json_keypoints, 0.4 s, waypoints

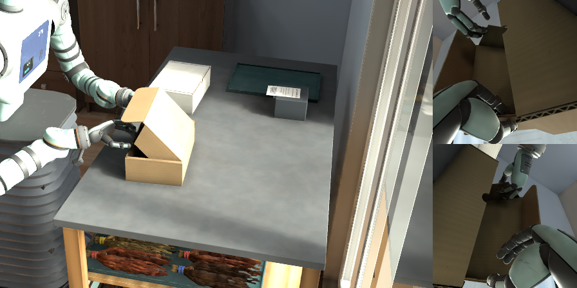R 425 -107 121, 97 -16 -18, 23 87 45, 25, tips 11 18 104, 18 54 105, 4 56 104. L 469 97 115, 97 18 -17, -24 88 -42, 0, tips 12 -32 103, 17 -40 104, 4 -47 104. Base. Camera 835 -1504 982, -10 85 -51, 99 15 4
{"right": {"points": [308.3, -88.4, 142.9, 419.7, -126.8, 111.0, 429.8, -88.1, 130.9], "thumb": [11.3, 17.8, 103.5], "index": [17.5, 54.0, 104.6], "middle": [3.8, 56.1, 104.2]}, "left": {"points": [352.7, 75.1, 135.2, 466.6, 105.3, 110.7, 471.3, 87.8, 119.0], "thumb": [12.0, -32.0, 102.8], "index": [17.3, -39.9, 104.3], "middle": [3.7, -47.3, 103.6]}, "base": [0.0, 0.0, 0.000]}

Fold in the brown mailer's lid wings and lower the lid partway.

{"right": {"points": [344.7, -156.4, 179.5, 441.5, -201.9, 117.9, 462.6, -154.5, 143.0], "thumb": [12.8, 13.4, 103.7], "index": [17.6, 65.4, 105.0], "middle": [3.8, 64.9, 104.8]}, "left": {"points": [353.4, 74.4, 134.3, 467.2, 105.1, 109.7, 472.0, 87.5, 118.0], "thumb": [20.5, -59.2, 87.8], "index": [15.3, -16.9, 89.3], "middle": [4.1, -45.2, 103.2]}}
